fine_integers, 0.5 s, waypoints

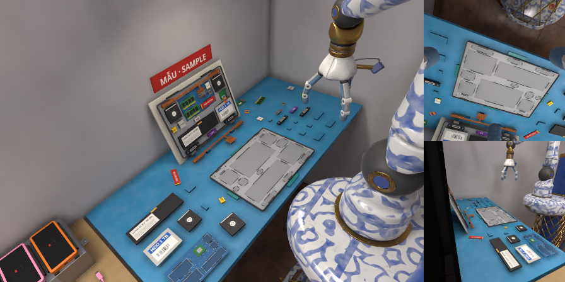R 272 -207 288, 0 0 -100, 17 99 0, 122, tips 0 -69 147, 60 34 147, -60 35 147. Base. Camera 40 474 775, 56 -49 -67, -73 -67 -12
27226,-20729,28836,-2621,-31260,33,12243,0,-6928,14721,6010,3443,14727,-5986,3454,14726,0,0,0

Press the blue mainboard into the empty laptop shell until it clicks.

33018,-12231,24381,-6675,-30767,2,10009,0,-5793,14811,4432,2550,14839,-4397,2539,14821,-15,19,2
